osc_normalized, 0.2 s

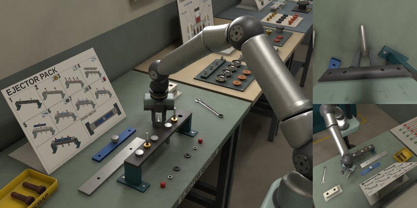R 609 -184 19, 1 -3 -100, -84 -54 1, 25. Camera 11 841 795, 44 -74 -50, -86 -52 1

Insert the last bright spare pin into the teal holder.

[-0.003, 0.001, 0.087, 0.009, -0.001, 0.000, 1.00]
